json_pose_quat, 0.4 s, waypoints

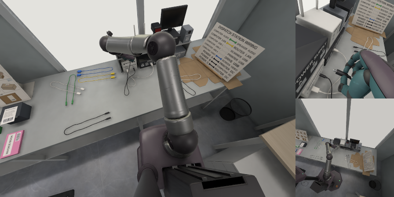R 654 210 203, 28 7 -96, 21 -98 -1, 1, tips 18 35 106, 19 56 108, 7 45 62, -10 43 56, -22 42 51. Base. Head -6 61. Camera 8 149 753, 48 -6 -87, -11 -99 0
{"arm": {"position": [0.654, 0.210, 0.203], "rotation": [0.018, -0.983, -0.105, -0.146], "gripper": 0.001, "thumb": [0.018, 0.035, 0.106], "index": [0.019, 0.056, 0.108], "middle": [0.007, 0.045, 0.062], "ring": [-0.010, 0.043, 0.056], "little": [-0.022, 0.042, 0.051]}, "base": [0.000, 0.000, 0.000], "head": [-0.111, 1.061]}

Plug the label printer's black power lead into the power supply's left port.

{"arm": {"position": [0.654, 0.209, 0.203], "gripper": 0.000, "thumb": [0.019, 0.040, 0.104], "index": [0.020, 0.051, 0.105], "little": [-0.021, 0.042, 0.051]}, "base": [-0.016, 0.051, 0.000]}
